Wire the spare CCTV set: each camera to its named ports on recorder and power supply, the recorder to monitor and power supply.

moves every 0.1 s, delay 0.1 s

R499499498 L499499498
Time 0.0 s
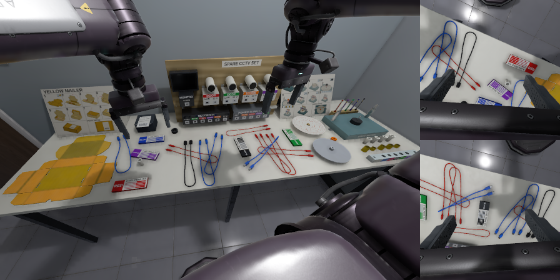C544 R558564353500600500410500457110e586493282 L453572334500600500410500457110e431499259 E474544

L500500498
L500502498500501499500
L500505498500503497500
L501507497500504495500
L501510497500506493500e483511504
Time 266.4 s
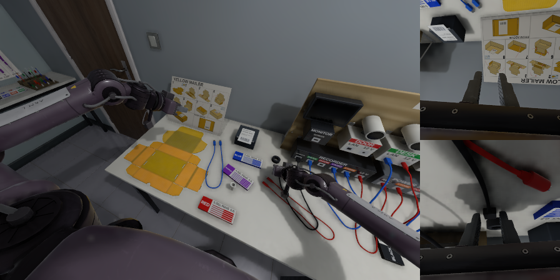C546 R591662352518573566403500526029e613584240 L472588382550562561423500564025e382550289 E524546

hold
R501499498500500500471
hold
hold
hold
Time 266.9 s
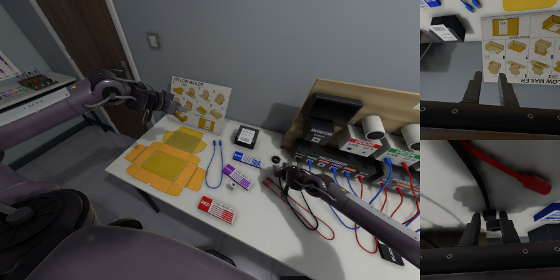C546 R592662352518573566403500526021e614584240 L472588382550562561423500564025e382550289 E524546

hold
hold
R500498499
R500492499
R502484498
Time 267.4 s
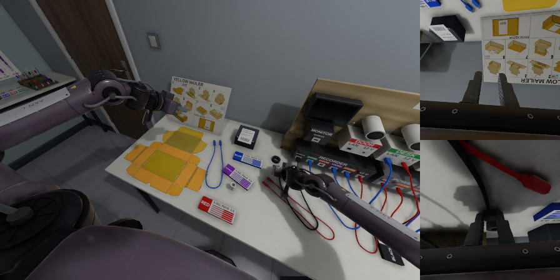C546 R591661352518573566403500526019e614584240 L472588382550562561423500564025e382550289 E524546

R504473496
R507464495499502501500e509486496
R512459491498503501500e509483496
R516457489497504501500e509483495
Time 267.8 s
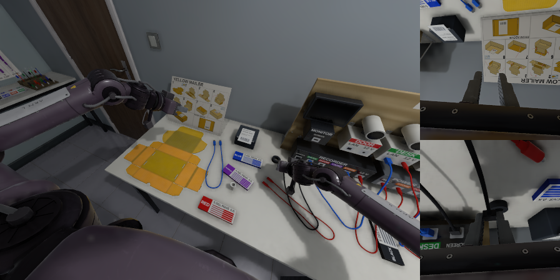C546 R595646350519574565404500528019e618578237 L472587382550562561423500564025e382550289 E524546

R519456489497505501500
R521457490497505501500
R524459496498505501500
R526461503499506500500
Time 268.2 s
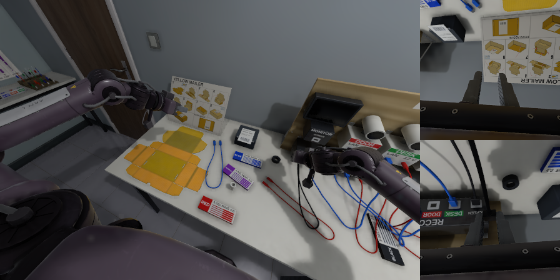C546 R604627347522576561406499535019e621572235 L472587382550562561423500564025e382550289 E524546

R527466508499505500500
R524472511500504500500
R518480509500503500500
R512487505500503500500
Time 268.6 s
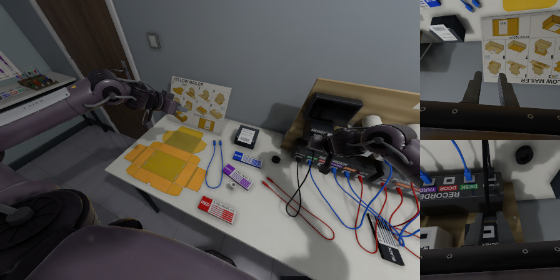C546 R613616351526577559409500540019e621568238 L472587382550562561423500564025e382550289 E524546

R506493502
hold
hold
hold
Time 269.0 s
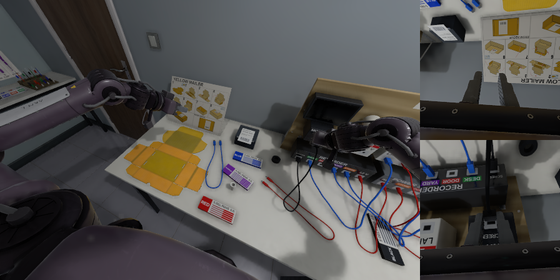C546 R615613352527577558409500542019e620566240 L472587382550562561423500564025e382550289 E524546

hold
hold
R500500498502500499500
R500500498504500498500e503499494
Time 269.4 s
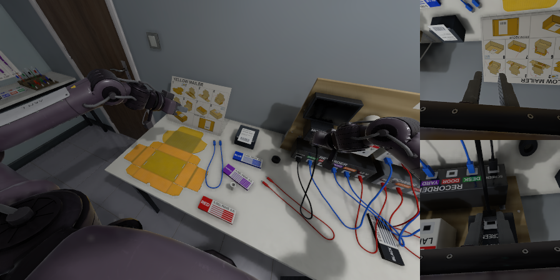C546 R615614352527576559409500542019e620567239 L472587382550562561423500564025e382550289 E524546

R500499498505500498500
R501499498506500498500
R500500498505500498500
R500499498504500498500
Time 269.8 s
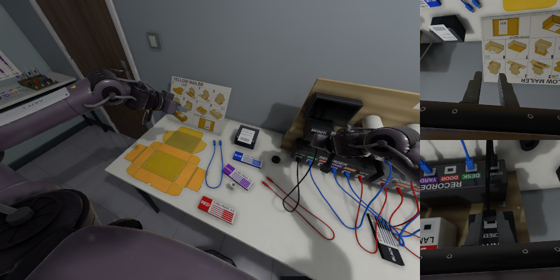C546 R615614352530570565409500542019e622567235 L472587382550562561423500564025e382550289 E524546

hold
hold
hold
hold
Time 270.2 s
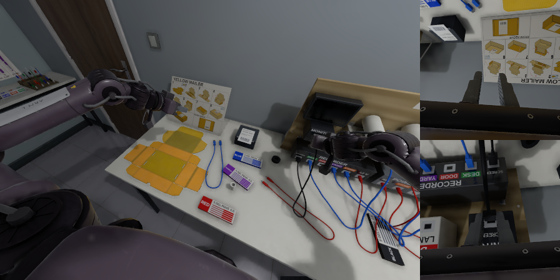C546 R615614351530569566409500542019e622567234 L472587382550562561423500564025e382550289 E524546

hold
R501499499499500500500
R501498500499500501500
R501498501499500501500
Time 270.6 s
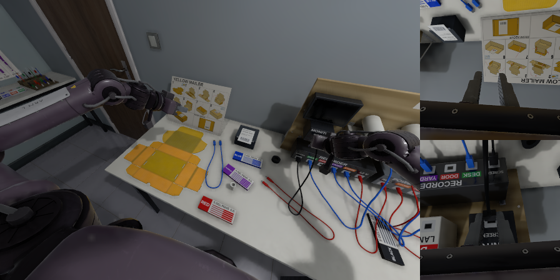C546 R616613352530570565409500542019e622567235 L472587382550562561423500564025e382550289 E524546

R501499502
R502499503
R502499503
R503499505
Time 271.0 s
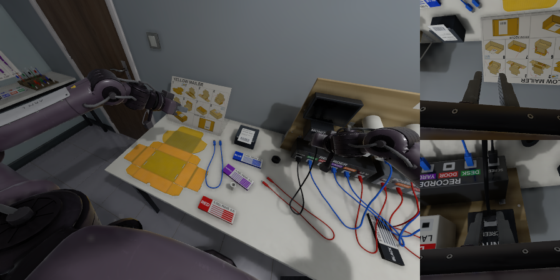C546 R616613353530570565409500542019e622567236 L472587382550562561423500564025e382550289 E524546

R504499506
R503499506501500499500
R504498506502500499500
R505498507503500499500
